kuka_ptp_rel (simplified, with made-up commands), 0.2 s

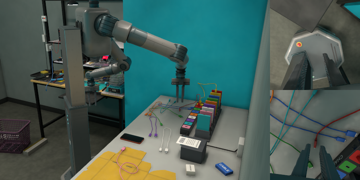R joints 68 26 -102 77 72 -80 -6, 602 -225 892, -12 -23 -97, 89 -45 0, 24. L joints 40 -11 143 112 152 81 124, 85 328 736, -4 -23 -97, 99 -16 0, 40. Torso joints 938. Base. Camera -393 -1644 1605, 38 86 -35, 91 -41 0

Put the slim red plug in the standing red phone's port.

R: PTP_REL {A1 -1.48, A2 -0.12, A3 -0.36, A4 -1.77, A5 -0.88, A6 1.60, A7 -1.42}
